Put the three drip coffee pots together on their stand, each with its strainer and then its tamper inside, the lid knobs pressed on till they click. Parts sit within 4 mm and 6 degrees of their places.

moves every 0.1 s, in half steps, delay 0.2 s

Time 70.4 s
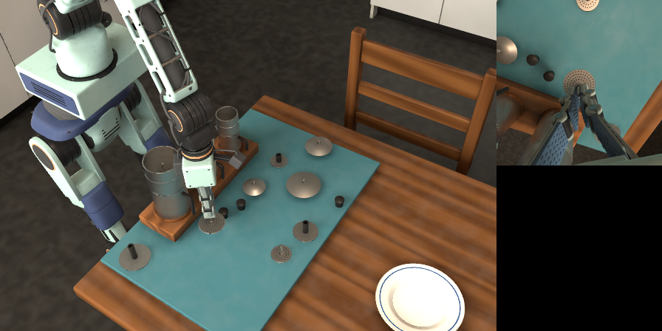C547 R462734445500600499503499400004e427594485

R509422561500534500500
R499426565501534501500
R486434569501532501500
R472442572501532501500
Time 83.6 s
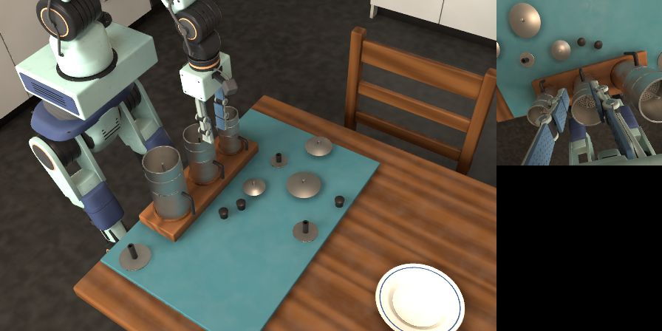C547 R464713479499600500442500419038e417578513

R459528409
R454532413
R449536416
R441540423
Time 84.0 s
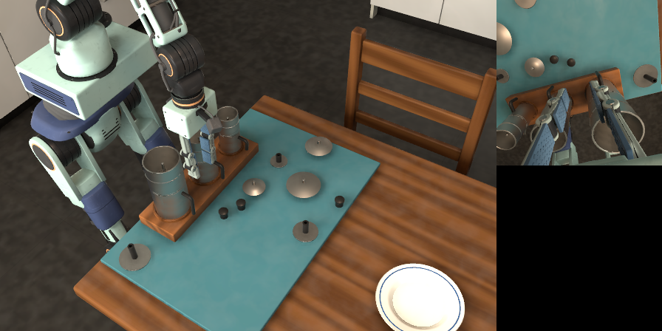C547 R456718458499600500442500419038e421582502

R437544430
R431546438
R426546447
R418548459
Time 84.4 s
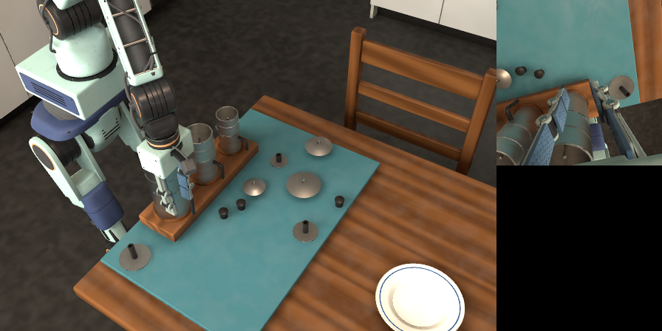C547 R444727441499600500442500418038e420588489

R414548472
R421542488
R434534501
R453524504
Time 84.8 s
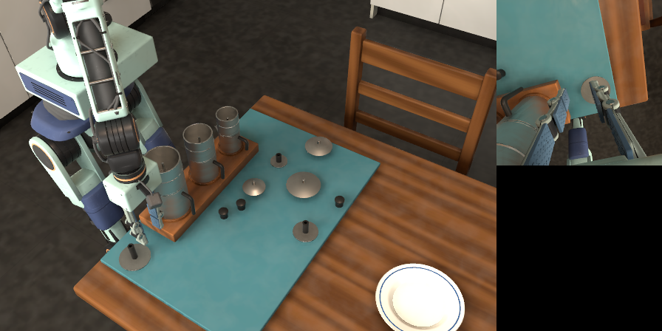C547 R426738431499600500442500419038e414593477

R472518505499500501500
R487510504
hold
hold
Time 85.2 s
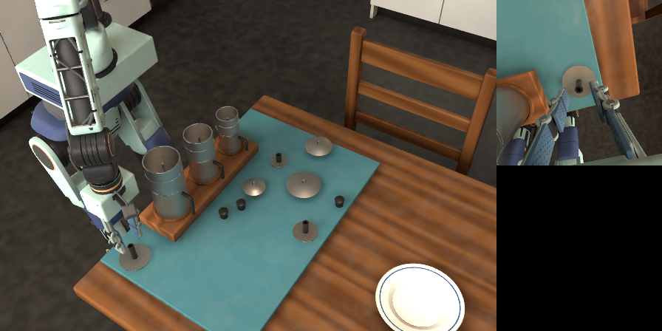C547 R415744432499600500442499418038e409596472

hold
R501516501500500500490
R503532503
R501536501
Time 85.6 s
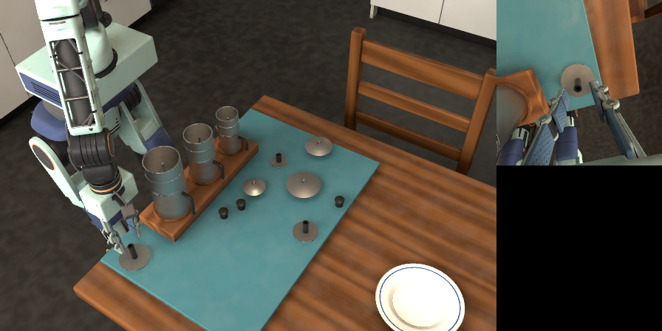C547 R415745432499600499442499418038e409596472

R500526500
R500514500
hold
hold
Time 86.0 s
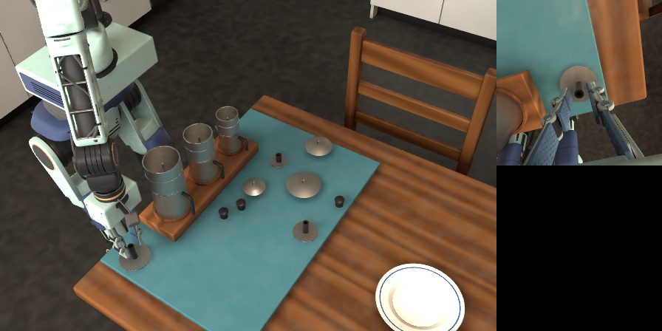C547 R415751433499600500442499418028e410600467

R500500500500500500479
hold
hold
hold
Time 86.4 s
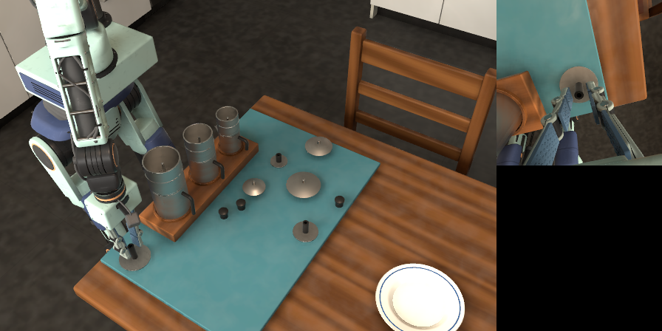C547 R415751432499600499442499418023e410600467

hold
hold
hold
hold
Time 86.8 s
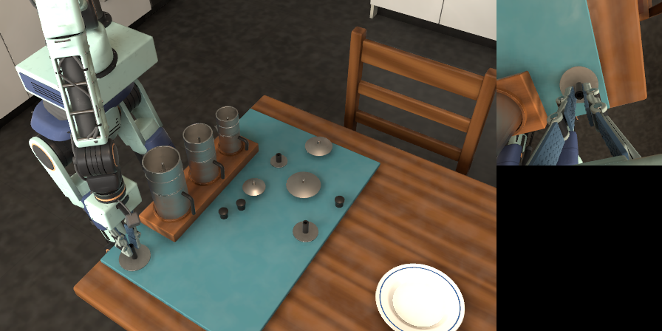C547 R415751432499600499442499418014e410600467

R500480500
R500458500
R503432500
R504414501
R508404503
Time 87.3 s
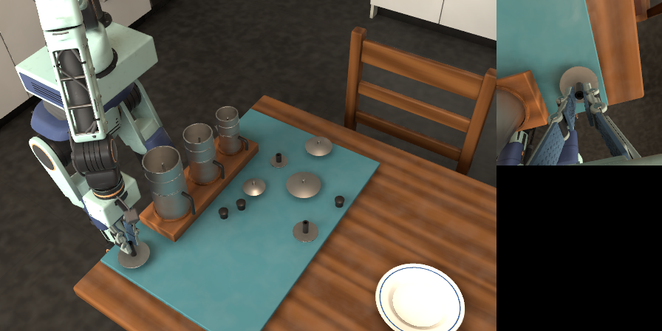C547 R415747432499600499442499418014e410597470

R514402503
R520404506
R525404509
R531408514
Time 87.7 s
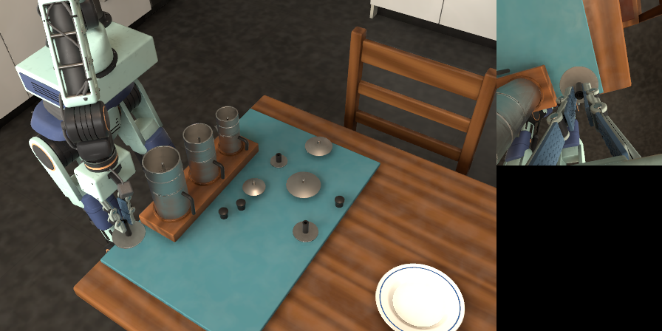C547 R417727433499600499442499419014e407586484

R538412522
R546422533
R550434546
R554454561
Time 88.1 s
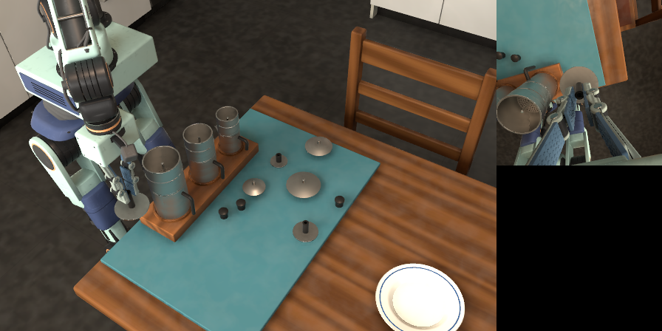C547 R424706436499600499442499419014e404578499

R556476571
R549492567
R539502557
R528506540
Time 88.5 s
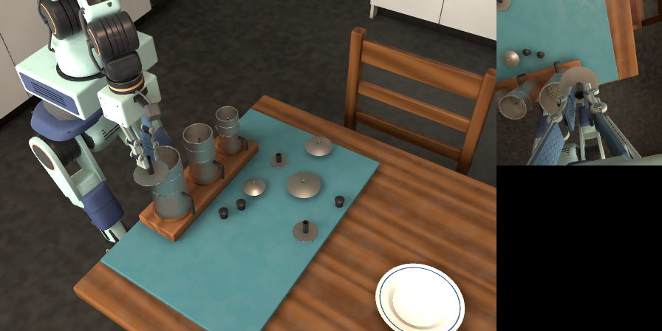C547 R436696448499600499442498419014e401574511

R518508524
R508506511
hold
hold
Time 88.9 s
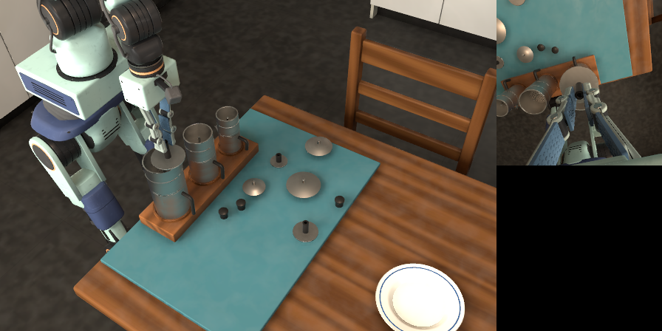C547 R442697458499600499442499419014e400573514

hold
hold
R487504510
R474508520
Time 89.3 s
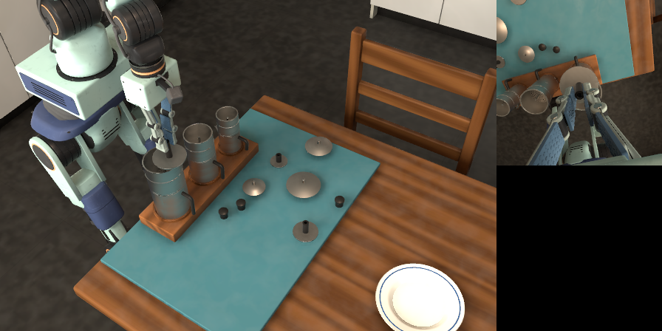C547 R442697458499600499442499419014e401573514

R471512522
R476516518
R486518508
R496520501
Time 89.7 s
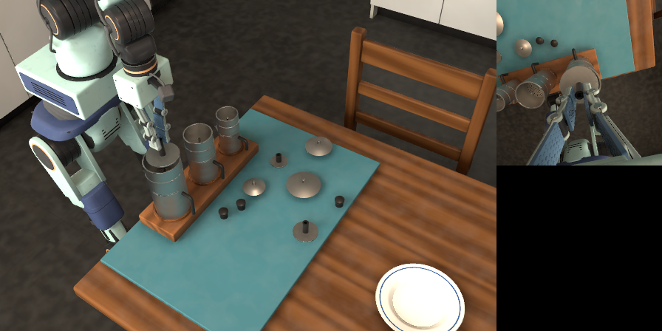C547 R437699462499600499442499419014e398573517

R501524499499500501500
R503526500
R501530501
R500534500
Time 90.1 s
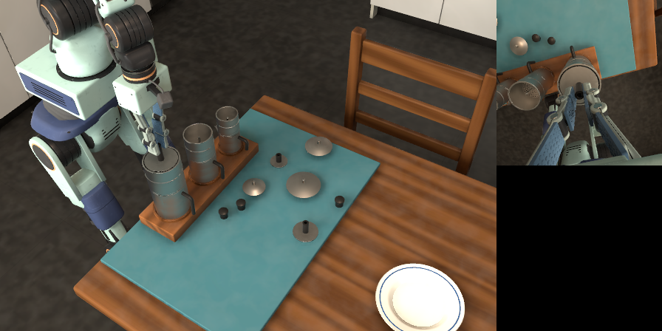C547 R436704462499600499442498419014e399573515

R500540500
R501542499
R499536499
R499528499
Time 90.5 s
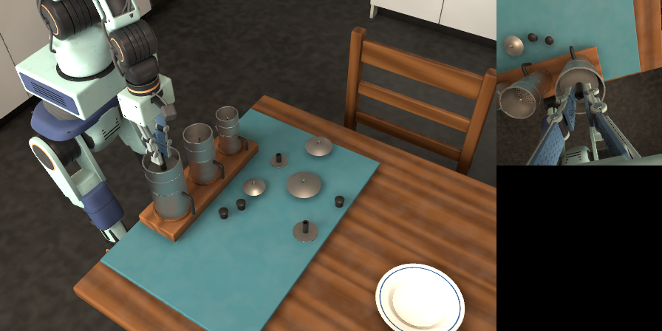C547 R436712463498600499442498419014e404575511

R499514499
hold
hold
R500500500500500500510
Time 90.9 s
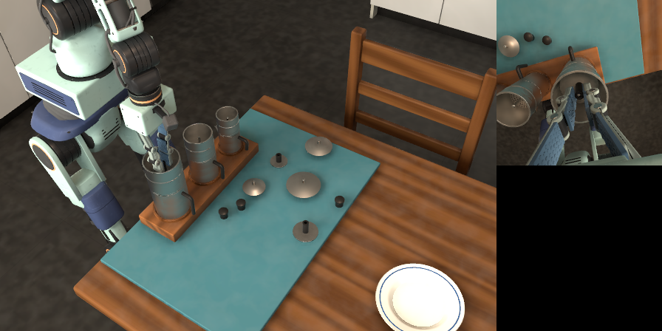C547 R436717462499600499442498419014e407576506

R500500500500500500507
hold
hold
hold
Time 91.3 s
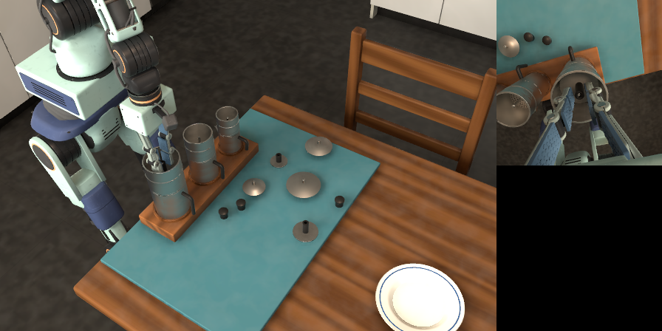C547 R436717462499600499442498419021e407576507

hold
R500478500
R500456500
R503446500
R513448499500500500517
R538466491
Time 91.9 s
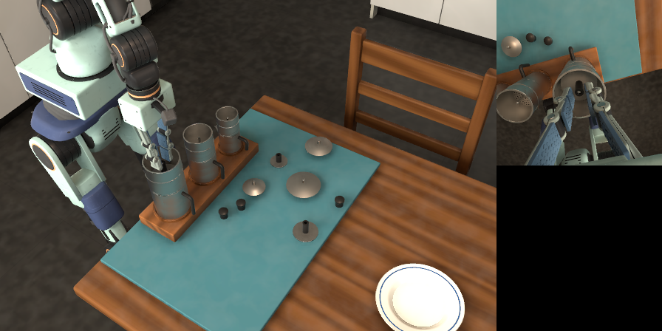C547 R436712462499600499442498419021e404575510

R564488485503500500500
R585514481
R595530480
R596542478
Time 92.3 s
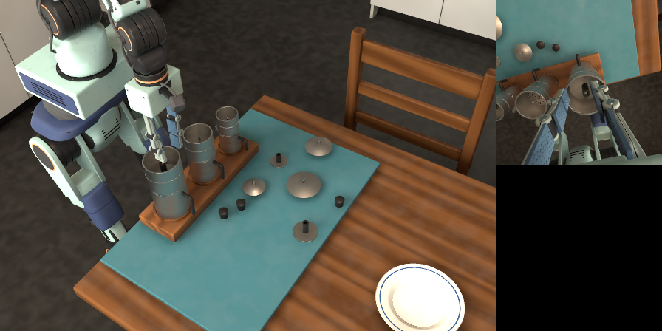C547 R444705461499600499442499419038e404575511

R594548478
R594550478
R591552478
R589554480
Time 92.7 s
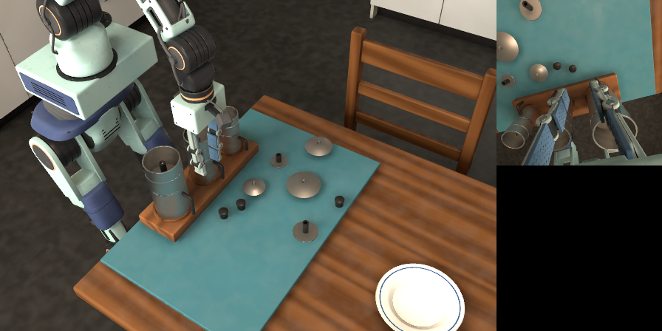C547 R465713456498600500442499419038e420582501

R589556480500500497500
R588558478
R585558478
R585560478
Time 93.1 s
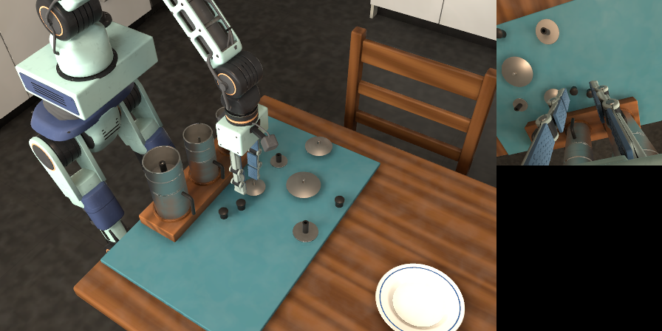C547 R485725451498600500442499418038e436595492

R581560480
R572556482
R561548485
R543536489
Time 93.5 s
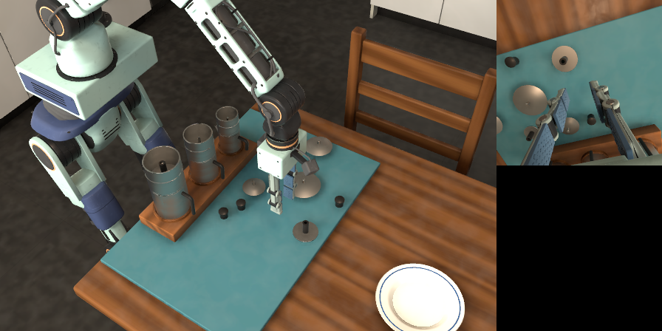C547 R504738447498600500442499418038e450612487

R524524493
R510512496
hold
hold
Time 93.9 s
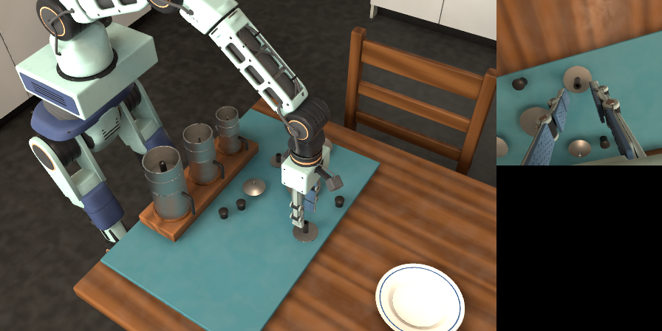C547 R513746445498600500442499418038e456624484

hold
R500518500500500500490
R501536501
R501538501
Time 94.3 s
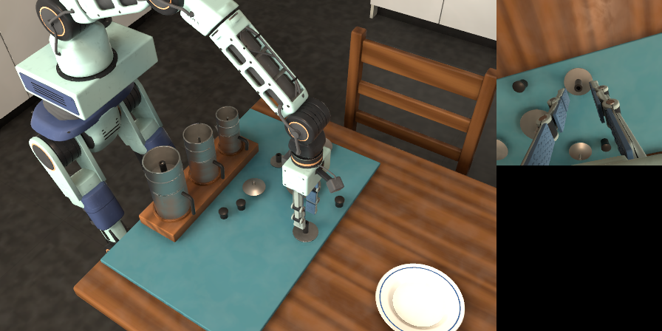C547 R514747445499600499442499418038e456624484

R503528500
R500516500
hold
hold
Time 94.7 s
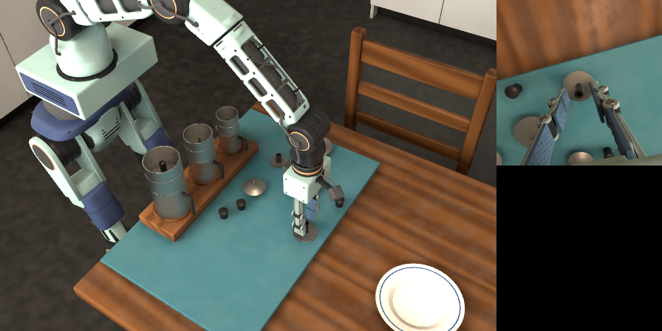C547 R514754445498600499442499418038e458629483

R500500500500500500479
R500500500
hold
hold
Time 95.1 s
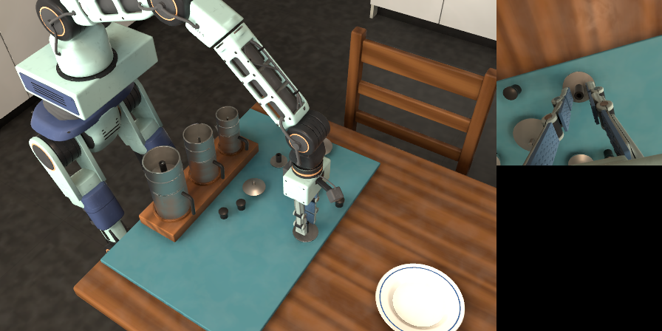C547 R514755445499600499442499418022e458629483

hold
hold
hold
hold
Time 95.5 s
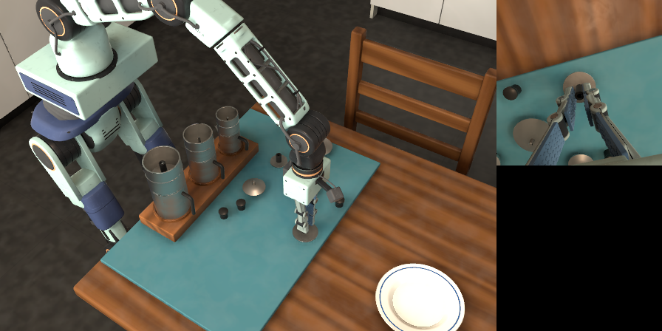C547 R514755445499600499442499418014e458629483

R497484503
R491468506
R477450517
R459442529
R447434538
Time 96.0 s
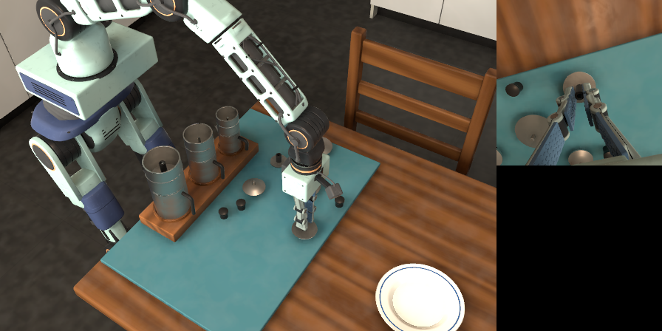C547 R513751445499600499442499418014e457626484

R442432543
R440434545
R437436545
R436436546
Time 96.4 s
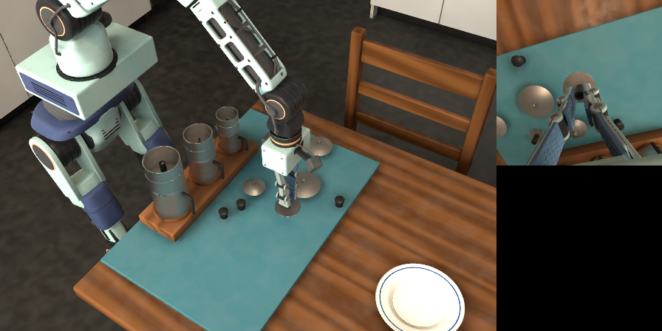C547 R502737453500600499442499418014e449608490

R434436547
R436440546
R433440546
R432442547
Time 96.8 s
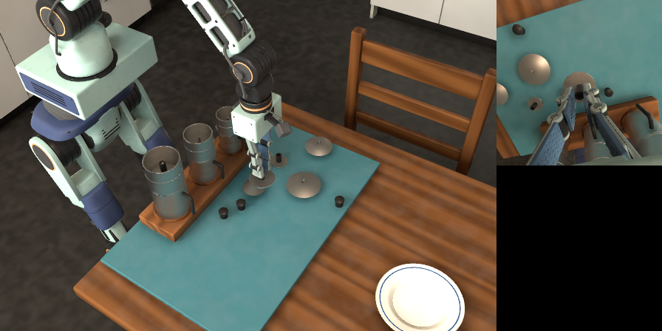C547 R488723463500600499442499418014e436592499

R433446549
R433450549
R432456547
R439470543
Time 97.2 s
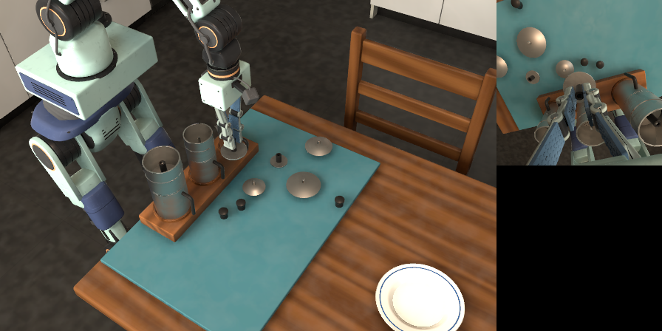C547 R473710474500600499442499419014e420580509

R452486533
R470504521
R486514511
R496512504
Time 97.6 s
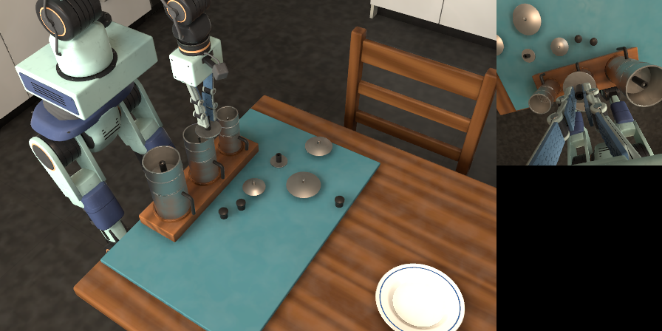C547 R460704483500600500442499419014e406574518

hold
hold
hold
hold
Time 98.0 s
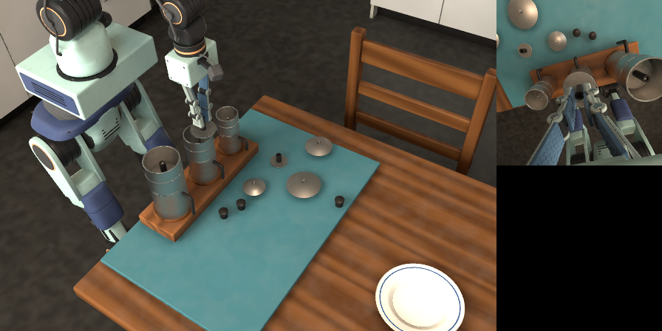C547 R458706484499600500442499419014e406574518

R487506510
R476512518
R479516518
R489520511
R497522503
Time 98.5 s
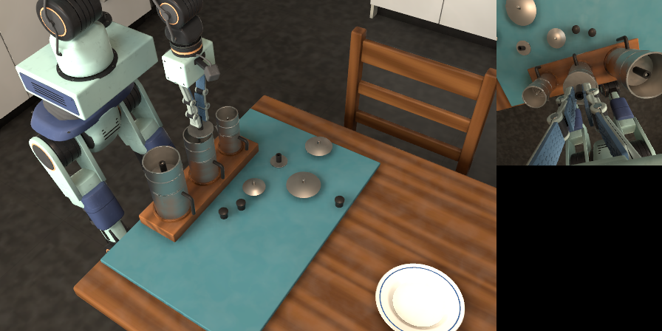C547 R456707486499600500442499419014e405573519

R500522500
R500526500
R500530500
R500536500
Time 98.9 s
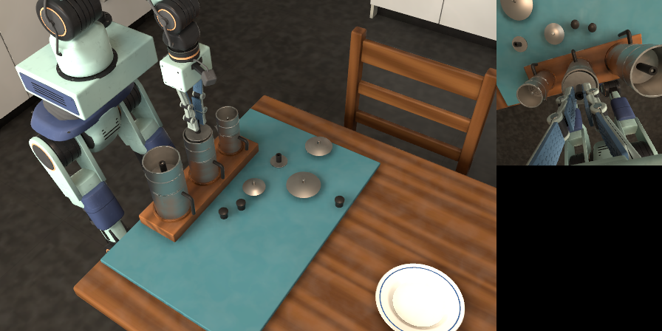C547 R454712488499600500442499419014e407574518

R501540499
R500536500
R499526499
R497514500
